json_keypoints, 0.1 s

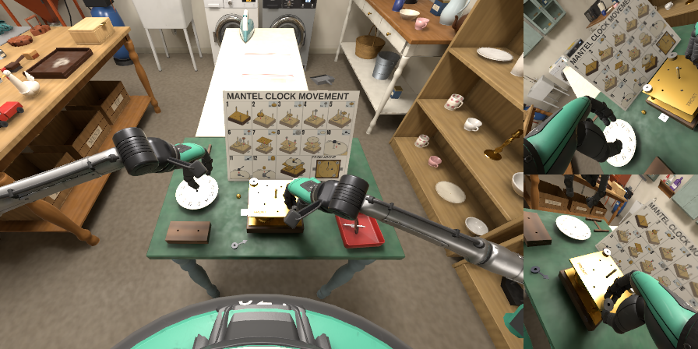R 368 -91 968, -1 1 -100, 89 45 0, 17, tips 14 30 124, 23 63 125, 6 62 125, -10 41 56, -22 42 51. L 427 162 1032, 1 0 -100, -94 33 -1, 34, tips 15 -22 125, 23 -71 126, 6 -71 125, -10 -40 66, -22 -39 59. Base. Head 0 52. Camera 76 0 1489, 62 0 -78, 0 -100 0
{"right": {"points": [369.1, -91.5, 1088.2, 351.7, -99.3, 968.3, 385.1, -82.5, 968.2], "thumb": [14.2, 30.4, 123.9], "index": [23.5, 63.4, 125.4], "middle": [6.2, 62.2, 124.9], "ring": [-10.2, 41.4, 56.3], "little": [-21.7, 41.6, 50.7]}, "left": {"points": [426.2, 161.8, 1151.7, 401.5, 171.4, 1031.5, 452.7, 153.2, 1031.8], "thumb": [15.1, -22.0, 124.6], "index": [23.3, -71.4, 125.9], "middle": [6.3, -71.2, 124.9], "ring": [-10.0, -39.8, 65.9], "little": [-21.7, -38.6, 59.1]}, "base": [0.0, 0.0, 0.000], "head": [0.002, 0.899]}

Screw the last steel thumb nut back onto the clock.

{"right": {"points": [367.9, -91.5, 1088.9, 357.4, -89.9, 968.9, 380.0, -91.8, 969.0], "thumb": [16.9, 43.6, 120.0], "index": [22.3, 56.3, 123.4], "middle": [5.6, 54.5, 122.4], "ring": [-10.1, 43.3, 55.4], "little": [-21.1, 40.9, 51.0]}, "left": {"points": [426.5, 162.0, 1151.5, 401.9, 171.5, 1031.4, 452.9, 153.4, 1031.6], "thumb": [15.0, -22.1, 124.6], "middle": [6.4, -71.3, 124.9], "ring": [-10.0, -39.9, 66.0], "little": [-21.5, -38.7, 59.2]}, "base": [-0.1, -0.1, 0.000], "head": [0.000, 0.898]}
